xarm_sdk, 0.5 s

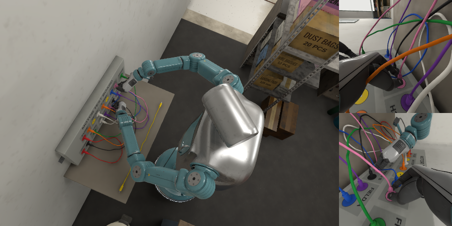R 601 -146 188, 75 -1 -66, 1 100 0, 1, tips 16 35 124, 19 58 127, 7 45 63. L 597 -46 84, 75 1 -66, -1 100 0, 0, tips 16 -38 124, 16 -58 125, 7 -44 65. Base. Camera 224 421 1346, 3 -42 -91, -92 -37 14
right.set_servo_cartesian([600.7, -145.5, 187.8, -179.7, 48.9, 179.5])
right.set_gripper_position(11)
right.move_thumb(15.9, 35.0, 124.4)
right.move_index(18.6, 57.7, 126.8)
right.move_middle(6.8, 44.8, 62.8)
left.set_servo_cartesian([597.3, -46.5, 84.0, 179.7, 48.6, -179.6])
left.set_gripper_position(0)
left.move_thumb(15.8, -37.5, 123.9)
left.move_index(16.5, -58.5, 125.5)
left.move_middle(6.6, -44.2, 65.4)
base.move(0.0, 0.0, 0.0)

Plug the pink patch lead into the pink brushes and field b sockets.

right.set_servo_cartesian([585.2, -144.9, 182.6, -179.5, 50.8, 180.2])
right.set_gripper_position(84)
right.move_thumb(15.7, 28.8, 124.6)
right.move_index(18.7, 62.7, 126.9)
right.move_middle(6.8, 44.8, 63.6)
left.set_servo_cartesian([586.8, -47.8, 80.2, 179.9, 51.3, -179.9])
left.set_gripper_position(56)
left.move_thumb(14.8, -31.5, 124.9)
left.move_index(15.5, -61.5, 125.5)
left.move_middle(6.6, -43.6, 71.8)
base.move(0.1, 0.0, 0.0)
